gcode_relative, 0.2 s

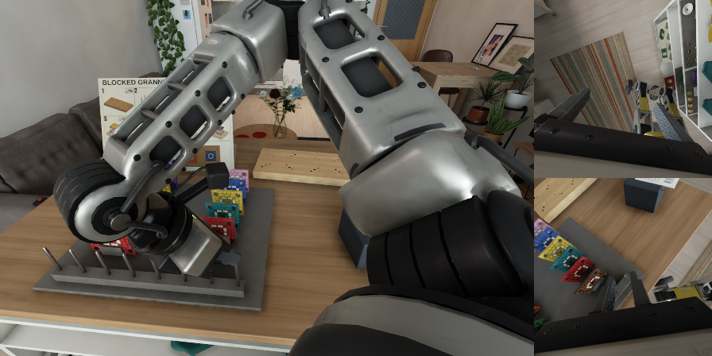R 299 -241 134, -9 -56 -82, -99 14 1, 26. L 290 330 241, 0 0 -100, 0 -100 0, 110. Base. Head -53 34. Camera 93 -71 448, 49 -66 -56, -80 -60 0

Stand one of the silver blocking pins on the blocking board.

T1 G91 G1 X-1.2 Y-0.2 Z-10.4 A-0.1 B-0.2 C-0.3 S25.9
